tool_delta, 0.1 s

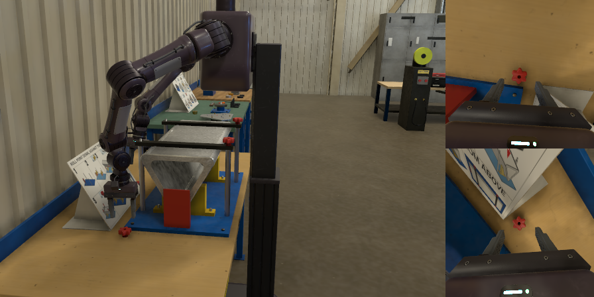R -403 610 1928, -11 98 -16, -78 1 62, 66. L -351 642 1413, 2 100 1, -100 2 6, 66. Base. Camera 715, 0 27 96, 100 -2 0

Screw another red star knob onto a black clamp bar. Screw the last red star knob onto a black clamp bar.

R500496534499501500500 L496498511498501501500
